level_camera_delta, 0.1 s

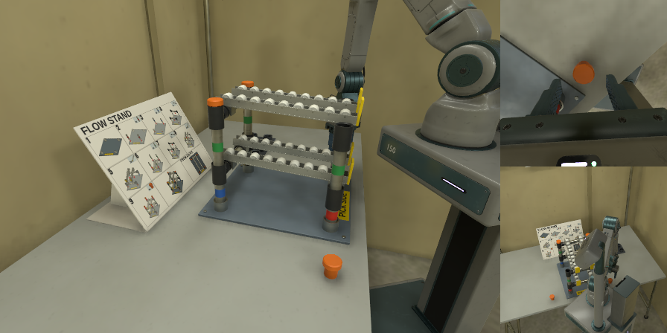R 307 384 951, 0 100 1, 89 0 46, 62. Base. Camera 1227, 0 43 90, 100 0 0

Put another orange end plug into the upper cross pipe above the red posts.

R502520497499500500500
